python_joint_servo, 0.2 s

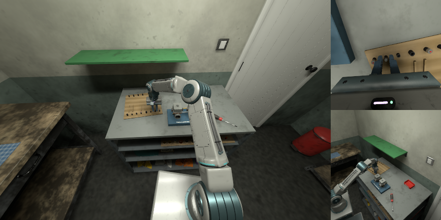R joints -11 57 38 72 -35 63 41, 604 325 35, 0 0 -100, -18 98 0, 18. Torso joints 509. Camera 3 161 672, 69 9 -72, 13 -99 0
arm.servo_j([-0.187, 0.995, 0.659, 1.250, -0.616, 1.101, 0.716])
arm.gripper.move(0.018)
torso.move(0.509)

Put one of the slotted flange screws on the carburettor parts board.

arm.servo_j([-0.186, 0.994, 0.659, 1.251, -0.616, 1.100, 0.715])
